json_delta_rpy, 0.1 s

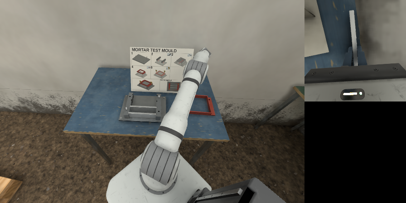R 481 -693 30, 51 -5 -86, 61 -69 40, 10. Base. Head -40 50. Camera -17 100 670, 49 -42 -76, -64 -77 0

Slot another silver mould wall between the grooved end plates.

{"arm": {"position": {"x": -14.7, "y": -1.0, "z": 14.0}, "rotation": {"roll": 0.4, "pitch": 0.5, "yaw": 0.3}, "grip": 0.00}}
